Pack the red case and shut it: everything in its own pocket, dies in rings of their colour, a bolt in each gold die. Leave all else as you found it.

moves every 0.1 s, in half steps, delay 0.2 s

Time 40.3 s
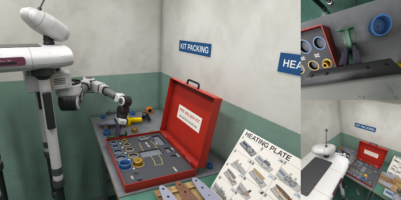C518 R452668575476597490465500594012e397599639

R500482500
R506460500500494500500
R512444499500488500500
R526440500500476500500
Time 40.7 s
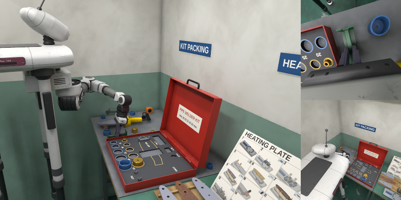C518 R452666575476597490465501594011e397599639

R538448500500466500500
R550460499500460500500
R556470499500458500500
R562480500500458500500
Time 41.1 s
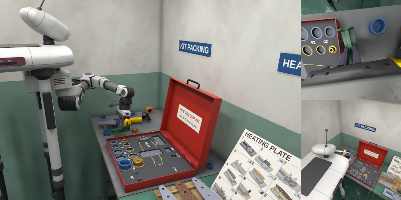C518 R458654575478597486447500585011e398593639

R564488500500460500500
R566494500500460498500
R566498500500458498500
R566500500500458498500
